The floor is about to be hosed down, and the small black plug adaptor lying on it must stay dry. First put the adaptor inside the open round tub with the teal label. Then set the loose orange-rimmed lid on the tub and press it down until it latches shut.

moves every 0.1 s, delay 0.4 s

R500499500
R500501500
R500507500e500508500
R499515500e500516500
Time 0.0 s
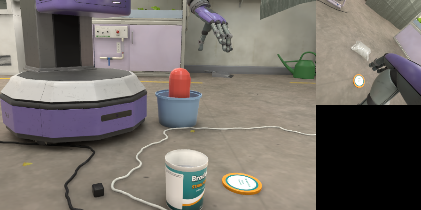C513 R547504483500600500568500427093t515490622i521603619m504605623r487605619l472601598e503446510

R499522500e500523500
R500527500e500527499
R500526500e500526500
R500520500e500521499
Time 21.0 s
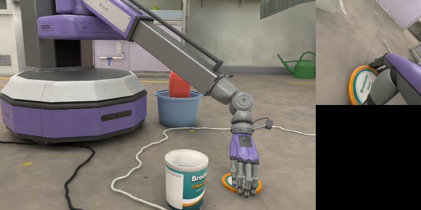C513 R564596428497600500490500401093t515485619i522602619m504610621r487604619l472597601e546533468

R499463499
R495455497
R491451495500500499500
R484450491
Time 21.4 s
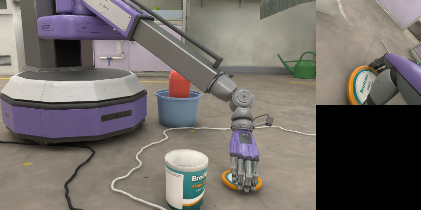C513 R564591428498600501490500401093t516485619i521602619m504606622r487604619l472597601e546528468

R478452487
R469459482
R461466478t498505501m500498500r501497501
R457476475499500499500
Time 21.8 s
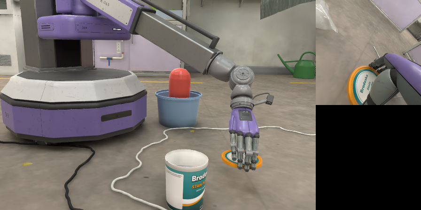C513 R561572426498600501490501401093t516485619i521602619m504606622r487604619l472597601e541511467

R454485474
R456491474
R458493476
R464496479
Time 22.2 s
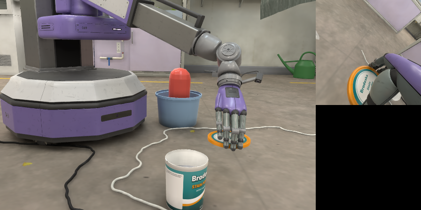C513 R546558418499600501490500401093t515485619i521602619m504606622r488604620l472597601e527498460

R468500482500500499500
R476505486
R482508490
R490506494
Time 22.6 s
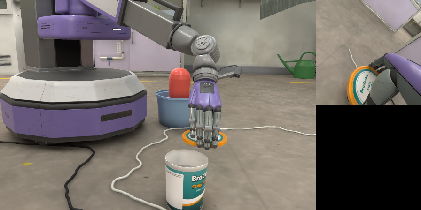C513 R529555408500600500490500401093t515485619i521602620m504606622r488604620l472597601e512496453

hold
hold
hold
R501507500
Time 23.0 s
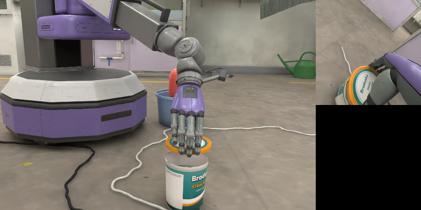C513 R521558404500600500490501401093t515485619i521602619m504606622r488604620l472597601e504498449

R501514500
R501517499
R500514500
R500511500
R500507500t497504501i500495502m500499501
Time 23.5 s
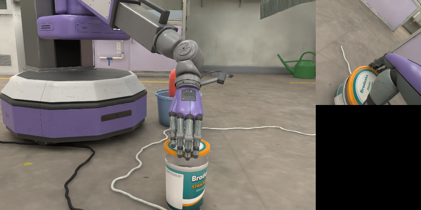C513 R521561403500600500490500401093t515485619i521602620m504606622r488604620l472597601e505500449

R500504500t500501500i500498500m500499500r500499500
Rt501500500i500501500m500501500r500501500
R500502500t500500499m500501499l500501500
Rt498500500m500501499
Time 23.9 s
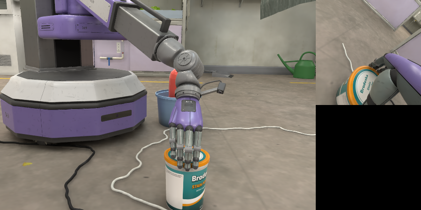C513 R521565403500600500490500401093t515485619i521602619m504606622r488604620l472597601e505505448

Rt499499500i500500499m500502499r500501500l500502499
Rt504497499i500504498m500504498r500503498l500503499
Rt501495498i500506496m500506497r500507496l500505497
Rt499496498i500511493m500505497r500508495l501504497
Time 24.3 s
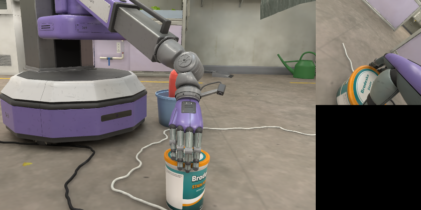C513 R521566403500600500490500401093t514483618i521604619m504607621r488606619l472598601e505505448

Rt498499499i500507496m500504498l500508495
Rt500502500i500503498
Ri500499500l499507495
R500498500
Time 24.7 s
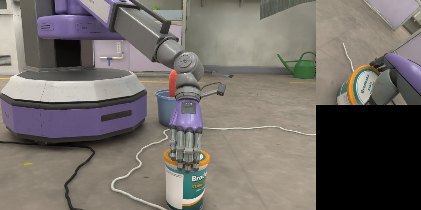C513 R521566403500600500490500401093t515479617i521610615m504613619r488612616l472602598e505505448

R500497500
R500496500
R500493500
R499489501t500501501i500499501m500497501r500498501l500498501
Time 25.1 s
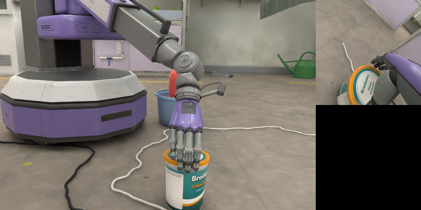C513 R521566403500600500490500401093t515481617i521613613m504614618r488615614l472610592e505505448

R496487503t500505503i500496503m500494503r500495503l500495504
R493488504t500508505i500493505m500491505r500492505l500492506
R494493503t500511504i500490505m500490504r500490504l500491506
Ri500490504m500489502r500489503l501492505
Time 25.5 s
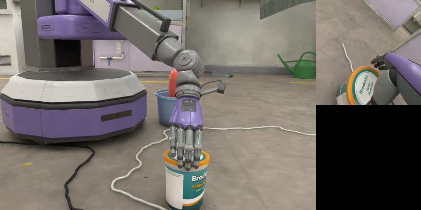C513 R521564403500600500490500401093t515481617i521613613m504614618r488614614l471610592e505503449

R500500500t500506501i500490504m500489501r500489501l501492504
R500501500t500503500i500492502m500494500r500495500
Rt500504500i500495502m500496500r500496500
Rt500506500l500499501
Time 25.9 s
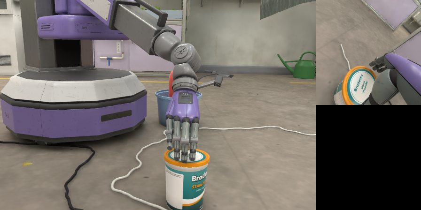C513 R519561405500600500490500401093t515491622i521603619m504602623r488603619l472600599e503500450

Rt500501500i500504499m500499500
Rt500509500i500502499m500498500
Rt500501500i500499500m500500501l500501500
Rt500502500m500499500l499500500
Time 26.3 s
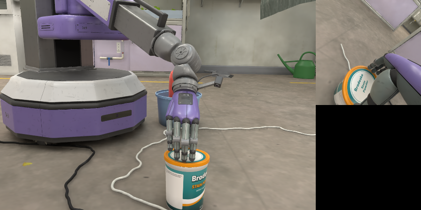C513 R519561405500600500490500401083t515497622i521595621m504595623r488596620l472595602e503501450

Rt500504501i500496501m500498500l499500500
Rt500502501i500500501m500501499r500502499l500501499
Rt500490500i500510497m500511497r500511497l500509495
Rt499478495i500520491m500522493r500519494l500515490
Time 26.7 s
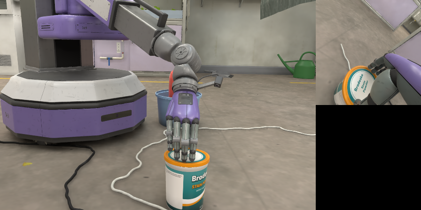C513 R519561405500600500490500401079t515501622i521596621m504594623r488596620l472595602e503501450

Rt500474492i500520490l500517488
Ri500513492m500515494r500513494
Rt499492496i500506495r500507496
Rt500498498
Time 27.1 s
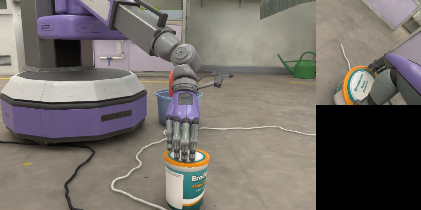C513 R519561405500600500490500401093t515493622i521604619m504604620r488606617l472603597e503501450

hold
R500502500499500500500
R502506500497500500500
R504510500496500500500
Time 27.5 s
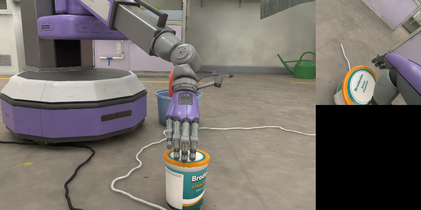C513 R519561405500600500490500401093t514476615i521618611m504619614r488619611l471614589e503501450

R504511499496500500500
R503508499497500500500
hold
hold
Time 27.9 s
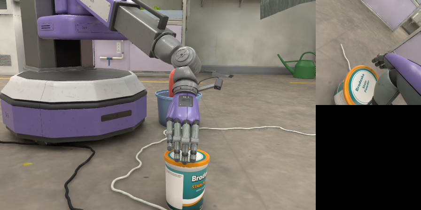C513 R520564404500600497490497401093t515477615i521618610m504619614r488619611l471614589e504504451

hold
Rt500504501i500495503m500496502r500497502l500496503
Rt500507504i500491506m500493505r500493505l500493506
Rt500510505i500489507m500490506r500490506l500491507
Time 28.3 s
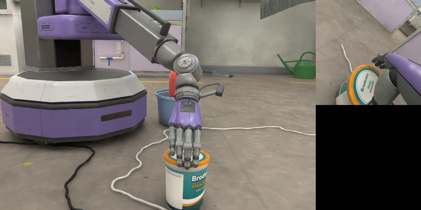C513 R521566404500600494490494401093t515477615i521618610m504619614r488619611l471614589e505506452

Rt500511505i500489506m500489506r500489507l500490507
Rt500506503i500493503m500489504r500489504
Rt500500501i500494503m500501500r500496502
R500500500t500495497i500499501m500501500r500496500l500498502
Rt500501499i500498501m500499500r500499500
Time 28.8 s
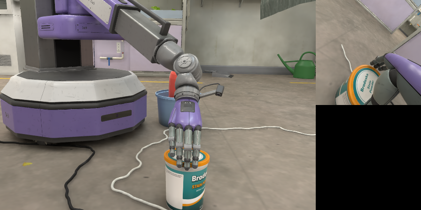C513 R521566404500600494490494401093t515486620i521607618m504609620r488610617l471605596e505506452

Rt500504500i500496501r500498501
Rr500497501
Rt500507501i500494502m500495502l501497501
Rr500498501
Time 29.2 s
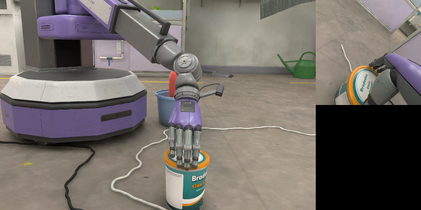C513 R521566404500600494490494401093t515484619i521604619m504609621r488605619l471600599e505506452

R500497500i500494502r500498501
R500492500501500500500t498505501r500497501
R499487500503500500500r500498501
R499485499503500500500i500495501m501494501
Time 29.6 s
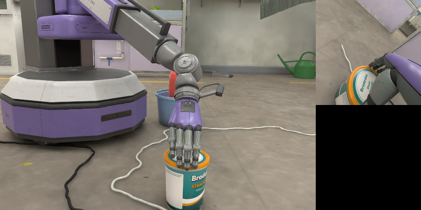C513 R521566404500600494490494401093t516486620i521603619m504607622r487605619l472598600e505506452

R500486499503500500500t500506502m500495501l500502499
R500486499503500500500m500496500r500501500
R500489500t501497501i500505499m500500499r500499499l499504498
Rt500498500m500502499r500499499l500502499
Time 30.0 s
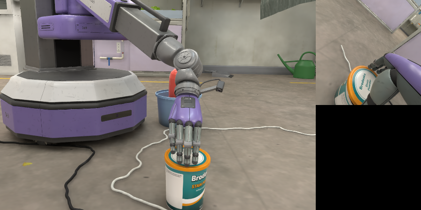C513 R521562404500600497490497401093t514491620i521597621m504603623r487603620l472597600e505502451

Rt500499500i500506499r500501499l500499501
R500499500t500502500i500501500r500500499
hold
Rt500499500i499500500m500501500r500501500l500501499
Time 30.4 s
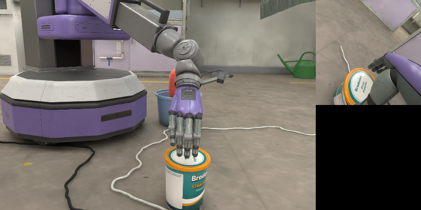C513 R521558404500600500490500401093t515492622i521600620m504601623r487602620l472600599e505498450

R500500500500497500500t500495500i500504499m500505500l500504497
R500501500500493500500t500492498i500508497m500508498r500508498l500506496
R500503500500490500500t500490496i500512494m500510496r500510495l500509494
R500503501500489500500t501490495i500511494m500510494r500508496l500508494
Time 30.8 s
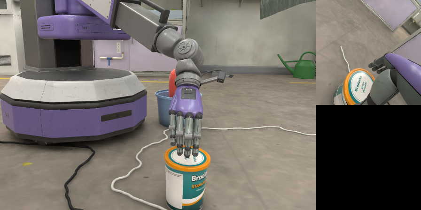C513 R521558404500600500490500401093t515493622i521601620m504602622r487602619l472598600e505498450

R500504501500490500500i500508495r500507496l500506495
R499505500500490499500t499496497l500504497
R499507500500493499500i500500499r500503498
R499508500t499500499
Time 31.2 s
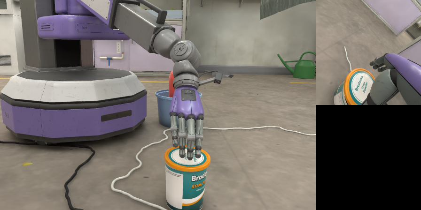C513 R521559404500600500502500400093t515482619i521613615m504613619r487612615l472608594e502499449

R500510500500499500500
R500511500
R500511500
R500510501
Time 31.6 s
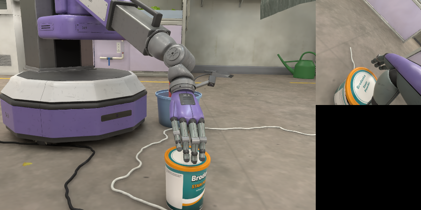C513 R521562404500600500512500401093t515479616i521615612m504616616r487616613l472612591e499502449

R500508502
R500505503
R500501503
R499499504
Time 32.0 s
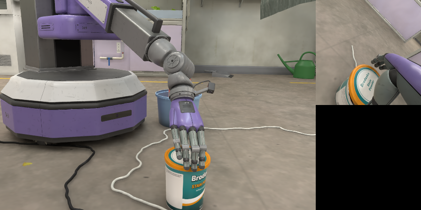C513 R521567404500600500512500401093t515479616i521615613m504616616r487616613l472612591e499506449

R499499505
R499499505
hold
R500499501
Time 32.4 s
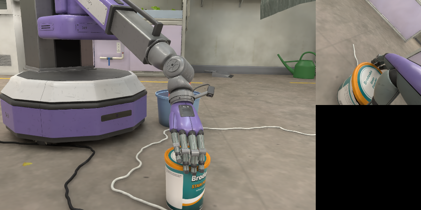C513 R521568405500600500513500401093t515479616i521615612m504616616r487616613l472612591e499507450

hold
Ri500499500
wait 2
R500499498
R500497497
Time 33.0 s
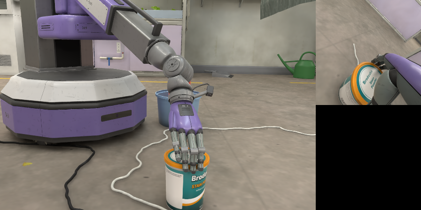C513 R521568407500600500512500401093t515479616i521615612m504617616r487616613l472612591e499507451

R500492497
R500487498t500502501i500499501m500498502r500498501l500498502
R498484497t500505503i500495503m500494504r500495504l500495504
R496484497t500509505i500492505m500491505r500491505l500492506
R495488499t500510505i500490506m500489505r500490505l500491506
R496492500i500490505m500489503r500489503l500491506
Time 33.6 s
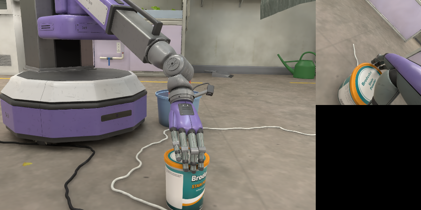C513 R521566406500600500512500401093t515479616i521614612m504616616r487616613l472612591e499505450

Ri500490504m500489502r500490502l500492505
R499499500t500504501i500491503m500494501l500494503
Rt500506500m500495500r500494500l500498501
R500500500t500508500l500498501
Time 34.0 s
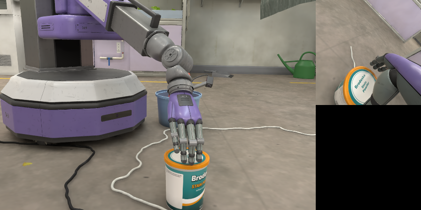C513 R519561405500600500512500401093t515488621i521605618m504606622r487607618l472603598e498500450

R500500500t501501501i500498501
R500501500t500499500i500499500l500501499
R500504500t500501499l500501500
R500507500t500501499i500501500l500499500
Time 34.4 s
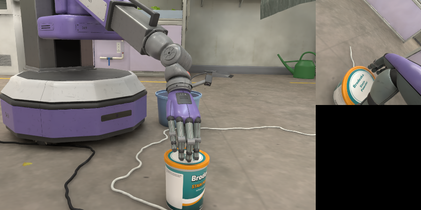C513 R519561405500600500512500401086t515495622i521595622m504597623r487597619l472596601e497500450

R500509500t500503499l500499501
R500509501t500502500i500499500m500499500
R500513501t501508501i500496501m500498500
R499515501t501510501i500495501m500496500
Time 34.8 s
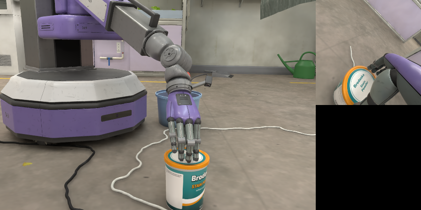C513 R519562405500600500512500401083t515497622i521594622m504596623r487595619l472596601e498502450

R499515501t501511501i500497501m500497501
Rt501508501i499500500
Rt501506501i500502500m501497501
Rt501505501
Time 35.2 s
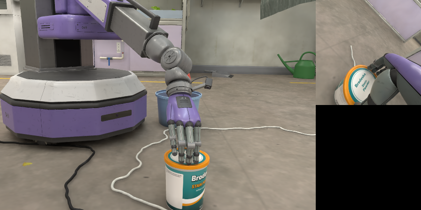C513 R519563405500600500513500401082t514497622i521592622m504596622r487595619l472595602e498503450

Rt501504501i500502500m501498501
R499508500t501503501
R499498500
R499484500t501500500i500504499m500501500r500503500l500502499
R500469500t501498500i500505499m500500501r500501500
R500461500t501496500i500505499m500504501r500504500l500503499
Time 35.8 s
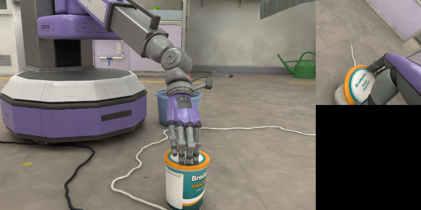C513 R519563405500600501512501401082t514498622i521593622m504596622r487595619l472595602e498503450

R500460501t500493500i500506498m500507500r500507500l500504498
R499462500t500491499i500508497m500510499r500510499l500505497
R500465500t500489497i500511496m500511497r500510497l500508495
R500471500t499489495i500511494m500511495r500510495l501507496
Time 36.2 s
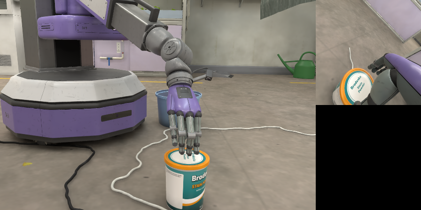C513 R519553405500600500512500401085t515497622i521597621m504597623r487597619l471597601e497494450

R500477500t498491496i500510495m500509495r500508496l500508494
R500484500t498495497i500506496r500506497l500505496
Rt501498498i500502498l500504497
Rt502499499
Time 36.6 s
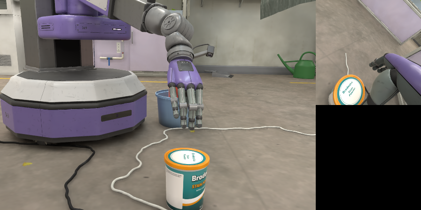C513 R519539405500600500512500401093t515485620i521609617m504610620r487610617l472605596e497482451

Rl500501499
hold
hold
hold
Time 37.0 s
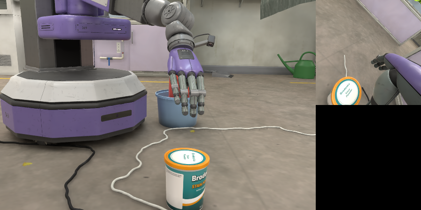C513 R519535405500600500513500401093t514480617i521614613m504615617r487615614l472610592e497479451

hold
hold
hold
hold
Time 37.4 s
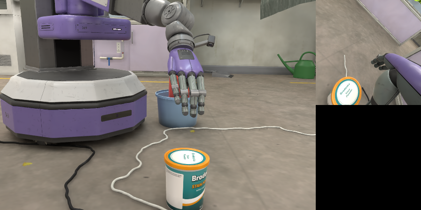C513 R519535405500600500513500401093t515480617i521614613m504615617r487615614l472611592e497479451

hold
hold
hold
hold
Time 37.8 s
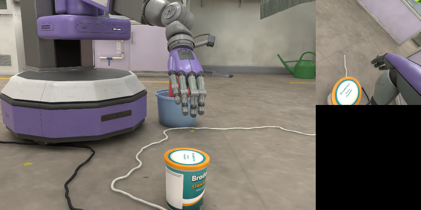C513 R519535405500600500513500401093t515480617i521614613m504615617r487615614l472611592e497479451

done
